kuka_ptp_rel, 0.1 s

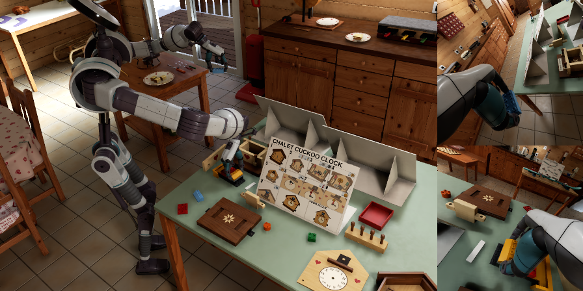R joints 92 38 -114 95 84 -100 -153, 573 -286 55, 13 -17 -98, -79 -61 0, 37, tips 22 19 153, 22 95 155, 9 56 79. L joints 45 63 -22 128 60 -83 31, 573 298 353, 1 0 -100, -97 26 -1, 34, tips 22 -24 153, 21 -101 155, 8 -56 78. Torso joints 552. Base. Camera 446 -1797 1295, 3 82 -58, 99 -10 -9

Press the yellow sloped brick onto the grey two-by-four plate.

R: PTP_REL {A1 -0.29, A2 -0.15, A3 -0.01, A4 -0.37, A5 -0.17, A6 0.21, A7 -0.12}
R: GRIP(21.8)
L: PTP_REL {A1 0.12, A2 -0.10, A3 -0.07, A4 -0.06, A5 -0.04, A6 -0.08, A7 -0.02}
L: GRIP(18.8)
